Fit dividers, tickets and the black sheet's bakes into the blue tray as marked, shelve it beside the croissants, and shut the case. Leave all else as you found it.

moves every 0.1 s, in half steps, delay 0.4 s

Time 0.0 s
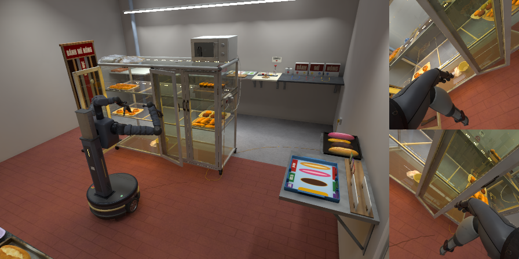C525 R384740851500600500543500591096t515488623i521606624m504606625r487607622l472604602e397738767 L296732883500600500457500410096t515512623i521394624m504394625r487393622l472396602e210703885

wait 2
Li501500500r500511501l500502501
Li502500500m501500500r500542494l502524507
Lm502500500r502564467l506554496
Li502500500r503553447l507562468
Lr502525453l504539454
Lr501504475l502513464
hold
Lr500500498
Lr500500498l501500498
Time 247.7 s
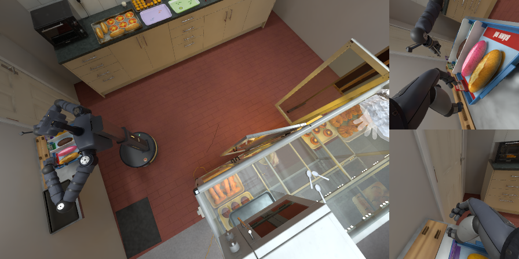C573 R109818339441576474455496589024t515527624i524567626m506566625r490540566l479539560e164800405 L177816264450584479545505411044t515482624i524424626m506423625r490460566l478461560e257777188

B446500505
B444500505
B447500505
B455500504
B468500503
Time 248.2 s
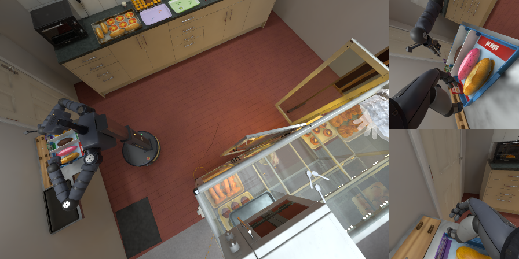C573 R121819342441577474454496589024t515527624i524567626m506566625r490540566l479539560e176800409 L189816267451584479546505411044t515482624i524424626m506423625r490460566l478461560e271777192

B483500502
hold
hold
hold
hold
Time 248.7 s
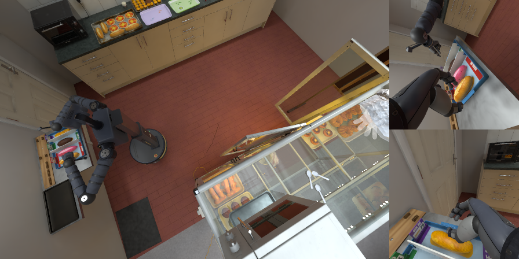C573 R146818349441576472453495588024t515527624i524567626m506566625r490540566l479539560e199800416 L215815275450584478547505412044t515482624i524424626m506423625r490460566l478461560e297777201

hold
hold
hold
hold
hold
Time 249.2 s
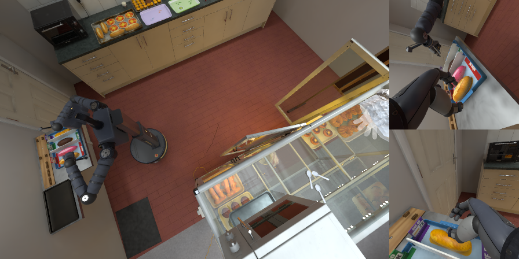C573 R146819349442576472453496588024t515527624i524567626m506566625r490540566l479539560e199800416 L215816275451584478548505412044t515482624i524424626m506423625r490460566l478461560e298777201

R497498500 L502500504t500497500i500502500m500501500
R474500498503500494500t500498500i500501500m500502500 L507506520t500493500i500506500m500505500
R447502495507502487500 L512512538500502500500
R426504492509504481500 L509518546499504501500t500495500i500506500m500505500
R416506485510504480500 L502526542t500497500i500504500m500505500
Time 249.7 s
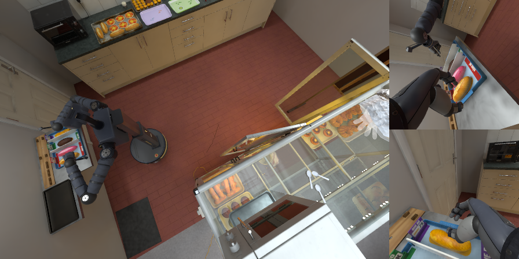C573 R146818349442576473453496588024t515527624i524567626m506566625r490540566l479539560e200800416 L215816275451584478548505412044t515482624i524424626m506423625r490460566l478461560e298777201

R416520480508502486500e482486440 L484534521500502500500t500494499i500504499m500503499r500500499l501500499
R421530474e486492444 L466538496t500499500i500501500m500503500r499500500l501500500
R442530477501500499500 L467530486m500501500r499500500
R467522483 L478520488r500500501
R487510493 L491508495
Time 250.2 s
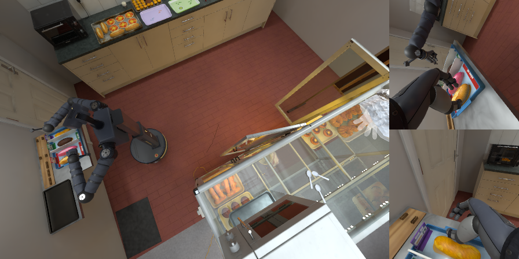C573 R132820347451585479454496589027t515526624i524568626m506568625r490540566l479539560e196798407 L217820284450584478546504411030t515475625i524431626m506430625r490460566l478461560e290779203

R499502499 L499502499
hold
hold
hold
R499512499t501503500i499497500m500499500 L497510497t500497500i500502500m500501500
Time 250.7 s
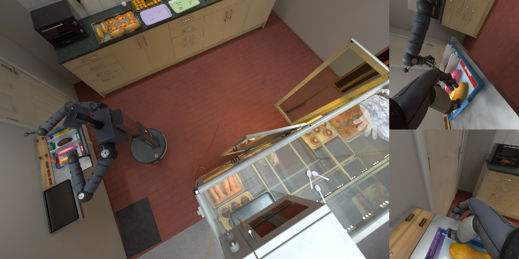C573 R119826342454587480454496589028t515526624i524568626m506568625r490540566l479539560e194797397 L211827282450584478546504411027t515474624i524432626m506432625r490460566l479461560e288782204

R494524497t501507499i499495499m500497499r500500498l500500499 L496524496t501492498i499505499m500503499r500500498l500500499
R493536496t500503500i500497500m500499500r500500499l500499500 L491536495t500497500i500502500m500501500r500500499l500499500
R491542495501500501500t500507499i500496499m500496499r500500499l500500499 L491540495t501492498i499505499m500504499r500500498l500500499
R494540495t500498500i500502500m500499500r500500501l500500501 L493538496t500501500i500501500m500500501r500500501l500500501
R497534497i500502500 L497534497t500503501i500499500m500501501
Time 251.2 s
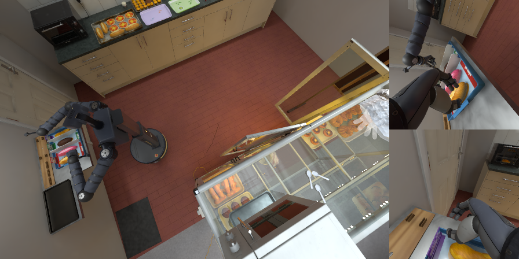C573 R119827342454586480454496589027t515526624i524567626m506568625r490540566l479539560e194798397 L210827282450584478546504411026t515474625i524432626m506432625r490460566l479461560e288783204

R499530499 L500530500t499505501
R500526500 L501528501
R501520501m500500501 L500520500
R500514500 L500512500
L500504500
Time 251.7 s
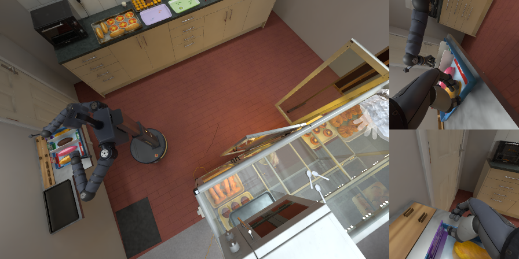C573 R117837341453586481454495589020t515530624i523564625m506565625r490540566l478539560e195803395 L208837281450584478546504411018t516469624i523437625m506435625r490460566l479461560e287788204

hold
hold
Rt500504501i500495500m500494500 Lt500495500i500505500m500506499
hold
Rt500504500i500495500m500494499 Lt500495500i500505500m500506500
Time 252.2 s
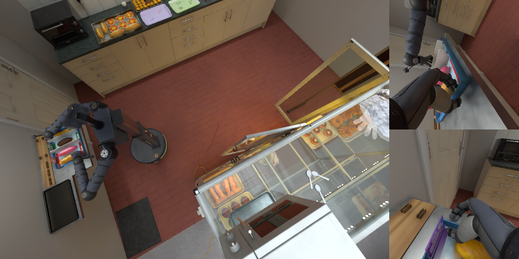C573 R117842341453586481454495589022t515528624i524565625m506565626r490540566l478539560e196805395 L208842281450584478546504411022t515472624i523435625m506435626r490460566l479461560e287791205

Rt500506500i500495500m500494500 Lt500496500i500505500m500505500
Rt500506500i500495500m500495500 Lt500496500i500505500m500504500
Ri500494500m500495500 Lt500496500i500505500m500505500
Rt500505500i500494500m500494500 Lt500496500i500506500m500505500
Rt500502500i500494500 Lt500496500i500506500m500505500
Rt501513496i499495498m500495497r500500499l501500499 Lt500495499i500503499m500502499
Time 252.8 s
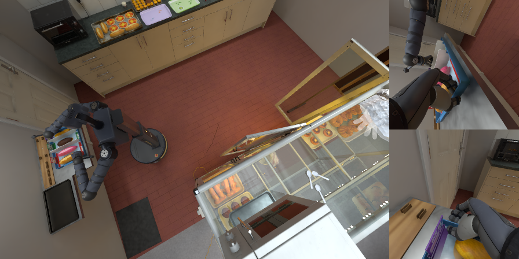C573 R117842341453586481454495589013t515532625i524560626m506559625r490540566l478539560e196805395 L208842281450584478546504411011t515467624i523440625m506441625r490460566l479461560e287791205

Rt502525489i497490495m499490493r500500497l501500497 Lt502483493i498507496m499508495r500500498l500500498
Rt504535482i496487492m498486490 Lt504471486i497512494m499513492r500500497l501500497
Rt504532483r500500497 Lt504468484i496514493m499515491
Rt504532484i497484493m497483491r500500497l501500497 Li496515493m498516491r500500497l501499497
Lr500500497
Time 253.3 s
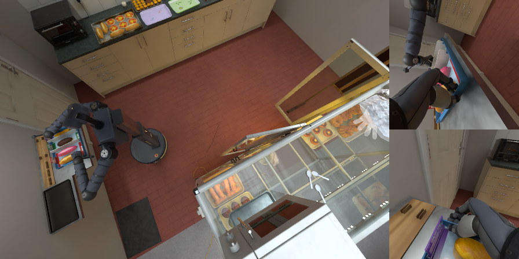C573 R117842341453586481454495589001t515537625i524552626m507553626r490540566l478539560e196805395 L208842281450584478546504411001t515463625i524447626m506447626r490460566l479461560e287791205

Rr500500497 Ll500500498
Rt503533483i493486493r500500497l500500498 Li500516493r500500497l500500498
hold
R501498501r500501497l500501498 Li499515493r500499497l500499498
Le499490499
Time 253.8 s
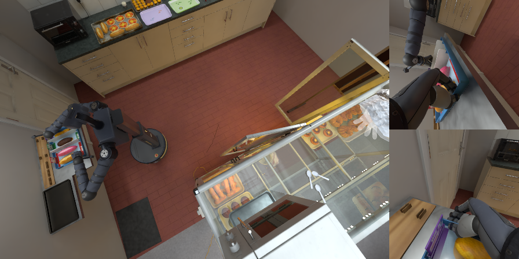C573 R117842341453586481454495589000t516539624i527552625m508552625r490540561l479539555e196805395 L208842281450584478545504411000t514460624i520447625m506447625r490460562l479460556e287791204

R501492501e499486501 L503494500i494513494r500499498l500499498e500486500
R500482500t505533483i498485493m497484490r500501499l500501499e499474501 L503482500e500480500
R500466500e500464500 L500468500e500470500
R503452503e500458500 L503454500r499499499l500499499e500460500
R503436503i493487494r499501499l500501499e499450501 L504440501e501448499
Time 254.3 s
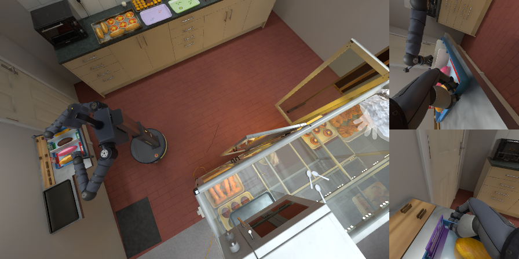C573 R117842341453586481454495589000t515539624i522552625m508552625r490540558l479540553e196805395 L208842281450584478546505411000t516461624i526448625m507448625r490460559l479460553e287791204

R504438501e499452501 L504440501e501448499
R503448500e499454501 L504448501i495514493r500498499e501454499
R501456501e499458501 L503456500e500458500
R501458501i497485493r500501500e500462500 L503460500e500462500
R501454501e500460500 L504458501e500460500
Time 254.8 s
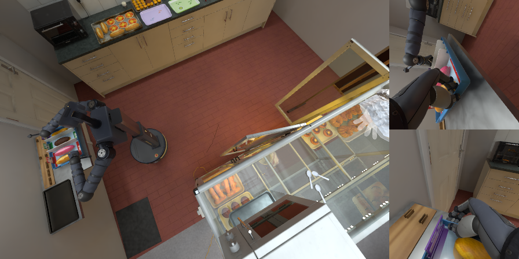C573 R117833341454587481454495589000t516539624i527552625m506552625r490542557l478541551e195796395 L208833281450584479546504411000t516461624i525448625m507448625r490458557l478458551e287782204

R504458501e500460500 L504458501e500460500
R503458503e500460500 L504458501e500458500
R501454501e500458500 L503454500e500456500
R503454500e500458500 L503456500e500458500
R503452500e500456500 L504454501e500458500
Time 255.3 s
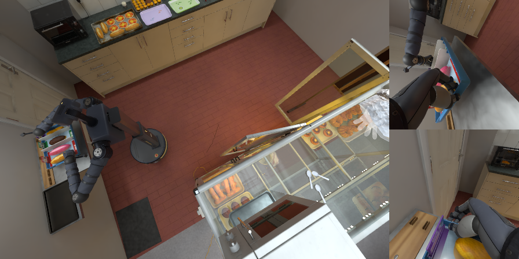C573 R117821341454586481454495589000t515539624i525552625m505552625r490543556l478542551e195784395 L208821281450584478546504411000t516461624i525448625m507447625r490457556l478458551e287770204

R504450501e500456500 L504452501e500454500
R503452503e500454500 L504452501e500454500
R503462503e501458501 L504460501e500458500
R501472501e500466500 L503472500e500470500
R503484500 L503486500e500484500
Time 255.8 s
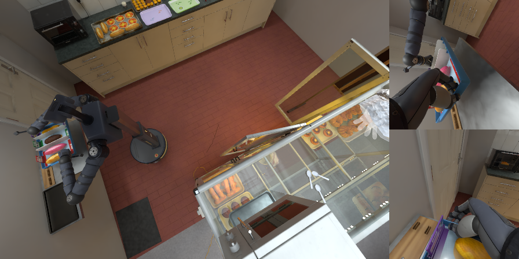C573 R117810341454586481454495589000t515539624i526552625m505552625r490543556l478542551e195773395 L208810281450584478546504411000t516461624i525448625m507448625r490457556l478458551e287759204

hold
hold
hold
Rt506534483i493485493
hold
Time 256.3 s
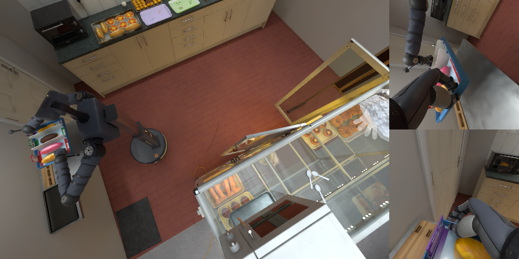C573 R117802341454586481454495589000t515539624i526552625m505552625r490543556l478542551e195764395 L208802281450584478546504411000t516461624i525448625m507448625r490457556l478458551e287750204

Le504522501
Le509544502
Le512558505
Le512562508
Le512564511
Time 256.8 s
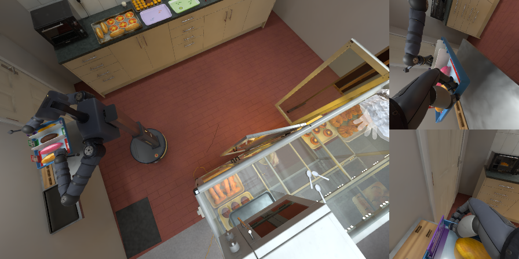C573 R117802341453586481454495589000t514539624i517552625m505552625r490543556l478542551e195764395 L208802281450584478546504411000t516461624i525448625m507448625r490457556l478458551e287750204

Le509562514
Rt506533483i503485493 L503496503e509560517
Le508562521
Le508566527
Rt504534483i496487494 Le507568531
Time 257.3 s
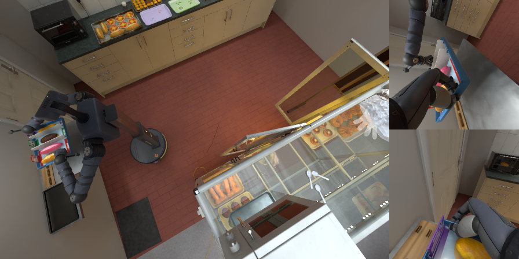C573 R117802341453586481454495589000t514539624i517552625m505552625r490543556l478542551e195764395 L208802281450584478546504411000t516461624i525448625m507448625r490457556l478458551e290765206

Le507568536
Le506568541
Le505568548
Le502568554
Le501560552
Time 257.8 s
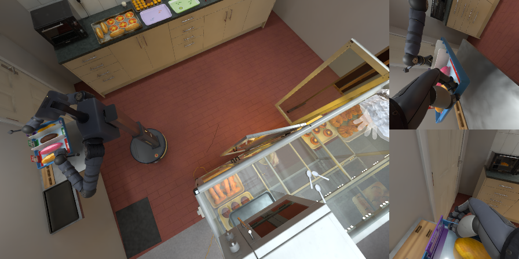C573 R117802341454586481454495589000t516539624i525552625m505552625r490543556l478542551e195764395 L208802281450584479545504411000t516461624i525448625m507448625r490457556l478458551e293783212

hold
hold
hold
hold
Re501510496
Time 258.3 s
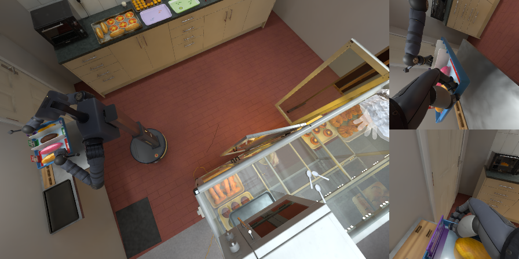C573 R117802341453586481454495589000t515539624i522552625m505552625r490543556l478542551e195764395 L208802281450584479545505411000t516461624i525448625m507448625r490457556l478458551e294801225

Re507530493
Re509540490
Rt504533483e512542487
R503494500e513542482
Re515542481
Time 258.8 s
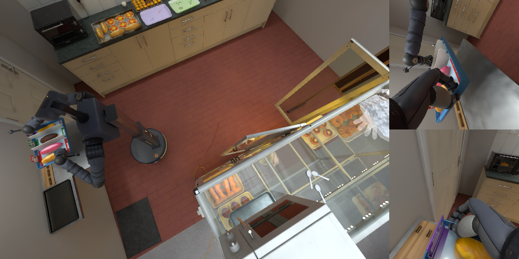C573 R117802341453586481454495589000t515539624i522552625m505552625r490543556l478542551e196765395 L208802281450584478546504411000t516461624i525448625m507448625r490457556l478458551e294802226

Re516542479
Re517540475
Re516532477
hold
hold
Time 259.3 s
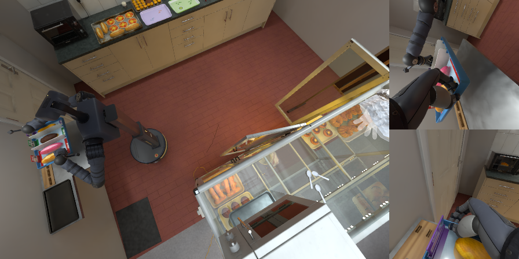C573 R117802341454587481454495589000t515539624i522552625m505552625r490543556l478542551e199776391 L208802281450584478546504411000t516461624i525448625m507448625r490457556l478458551e294802226

hold
B499500500
B497500500
B492500501
B488500501
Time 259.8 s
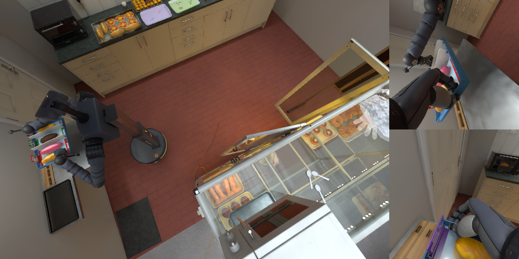C573 R117802341454586481454495589000t515539624i522552625m505552625r490543556l478542551e202783387 L208802281450584478546504411000t516461624i525448625m507448625r490457556l478458551e294801226

B483500502
B479500502
B475500502
B471500502
B467500503
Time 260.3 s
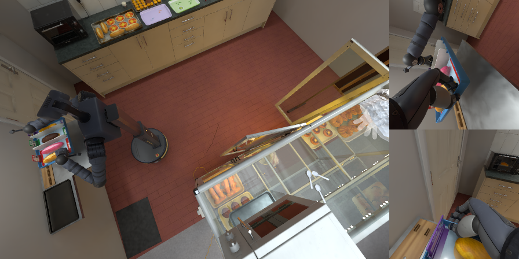C573 R120802342454586481454495589000t515539624i522552625m505552625r490543556l478542551e205783388 L211802282450584478546504411000t516461624i525448625m507448625r490457556l478458551e297801227

B463500503
B459500503
Rt503533483i498487494m499483489 B455500504
B452500504
B449500504
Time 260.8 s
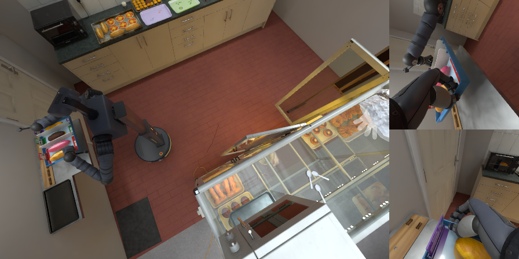C573 R134802346454586480453495588000t515539624i522552625m505552625r490543556l478542551e218783392 L226802287450584478546504412000t516461624i525448625m507448625r490457556l478458551e311801232

B446500504
B442500505
Lt502469484m498516490 B440500505
B437499505
B435499505
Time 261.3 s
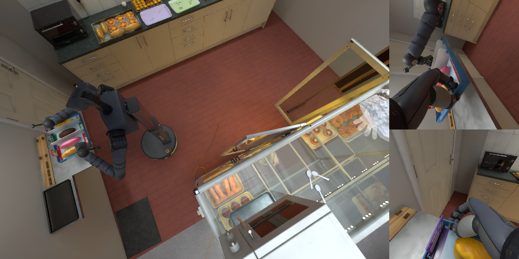C573 R158802353454586480452495588000t515539624i523552625m507552625r490543556l478542551e240783400 L251802295450584477547504412000t516461624i525448625m507448625r490457556l478458551e335801242

B433500504
B431500503
B429500505
B427499506
B426499505
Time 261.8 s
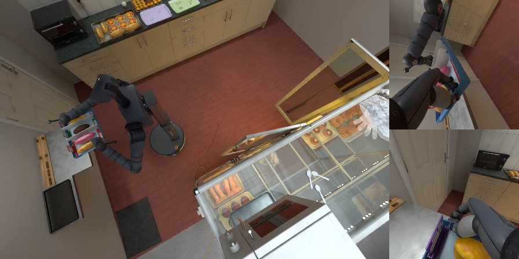C573 R190802363454586479451495587000t515539624i523552625m507552625r490543556l478542551e270783411 L283802306451584476549504413000t516461624i525448625m507448625r490457556l478458551e368801254

B425500505
B425500504
L503496503 B425500506
B424499506
B424499506
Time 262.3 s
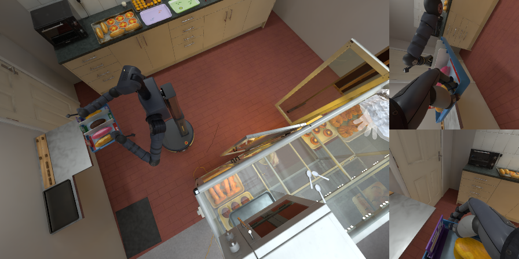C573 R226802375455586478449495586000t515539624i523552625m507552625r490543556l478542551e305783424 L321802321451584475551504414000t516461624i525448625m507448625r490457556l478458551e406801270

B424500505
Ri498488495 B425500504
B426500505
B427500506
B428500505
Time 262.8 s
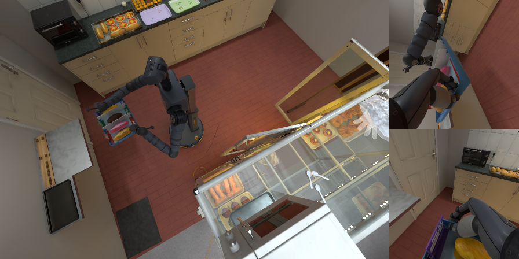C573 R263802388455586477447495585000t515539624i523552625m507552625r490543556l478542551e341783439 L359802336452584474553504415000t516461624i525448625m507448625r490457556l478458551e445801287

B429499506
B431499506
B433500504
B436500503
B438500504
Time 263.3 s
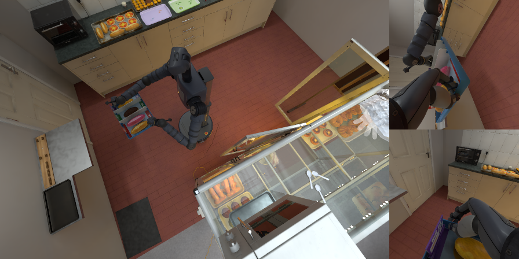C573 R299802403456586476446495584000t515539624i524552625m507552625r490543556l478542551e376783455 L396802352452584474554504416000t516460624i525448625m507448625r490457556l478458551e483801304

B441500505
B444500504
B447500505
B449500504
B453500504
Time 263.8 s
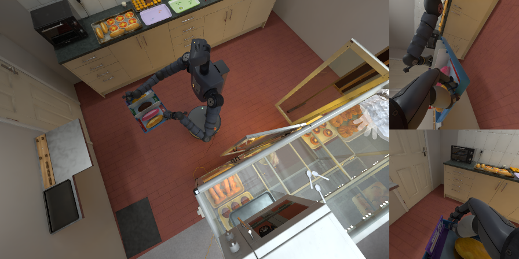C573 R331802416456586476444495583000t515539624i524552625m507552625r490543556l478542551e408783470 L429802367453584473556504417000t516460624i525448625m507448625r490457556l478458551e517801321

B457500504
B460500503
B464500503
B468500502
B472500502
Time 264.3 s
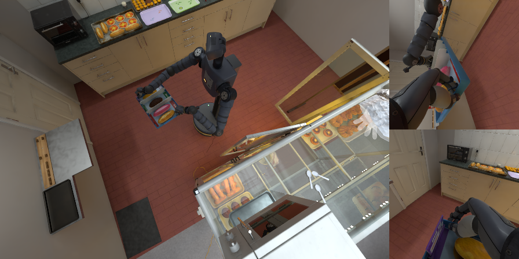C573 R356802426456586475443495582000t515539624i524552625m507552625r490543556l478542551e432783482 L454802378453584472557504418000t516460624i525448625m507448625r490457556l478458551e544801334

B476500502
B481500502
B485500501
B489500500
B493500500
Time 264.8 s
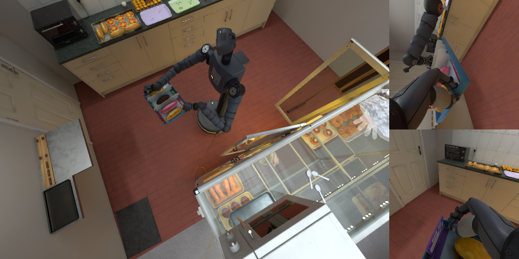C573 R372802433456586475442495582000t515539624i524552625m507552625r490543556l478542551e449783490 L471802386453584472557504418000t516460624i525448625m507448625r490457556l478458551e562801343

hold
Rt504533483i497489495m498482489 B496500503
B491500508
B484499515
Lt503469483i495515493 B477499522
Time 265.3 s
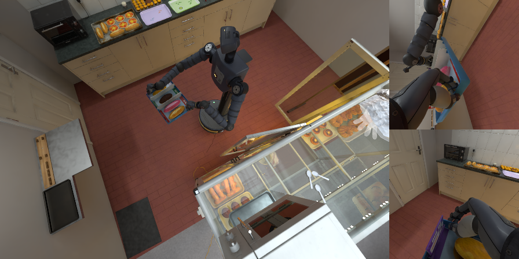C573 R378802435457586474442495581000t515539624i524552625m507552625r490543556l478542551e455783493 L476802389453584471558504419000t516460624i525448625m507448625r490457556l478458551e569801347

R510488501 B471499528
L510494501 B465499532
R504494501 B459498538
Lt503469484i493516493 B454498543
R506492503 B450497547
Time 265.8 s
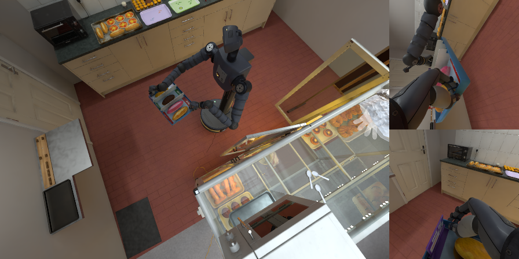C573 R385802429458587472438495578000t515539624i524552625m506552625r490543556l478542551e459783491 L487802388455584469562504422000t516460624i526448625m507448625r490457556l478458551e579801350

B445497551
L507494504 B440497555
Li496515493 B437496557
B434496562
B431496563
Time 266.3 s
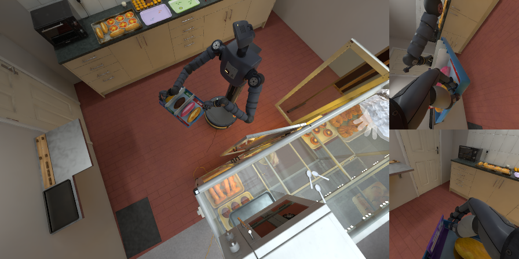C573 R414802412463586466426495567000t515539624i524552625m506552625r490543556l478542551e475783486 L520802388461584462574504433000t516461624i524448625m507448625r490457556l478458551e615801365

Li498514493 B429496565
R502494504 B428495568
B427495569
B427495567
B427495567
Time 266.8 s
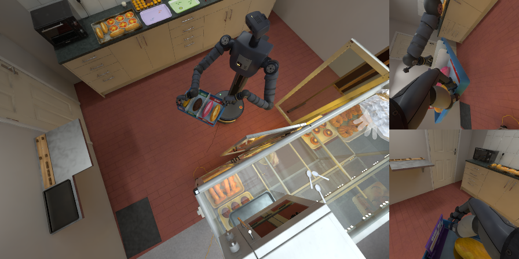C573 R458802399472586458413495548000t515539624i524552625m506552625r490543556l478542551e501783485 L567802400470584454587505451000t515460623i522447625m507447625r490457556l478458551e664801398

B428495567
B430495565
B432495563
B434496560
B437496556
